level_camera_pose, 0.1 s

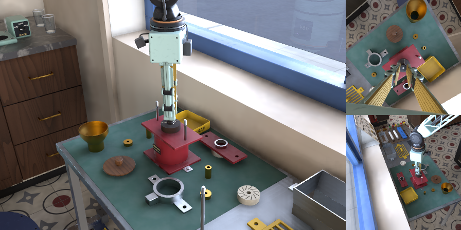R -19 510 933, 0 100 0, 13 0 99, 23. Base. Camera 677, -1 49 87, 100 2 0
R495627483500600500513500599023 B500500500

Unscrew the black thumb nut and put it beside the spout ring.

R495627483500600500478500597000
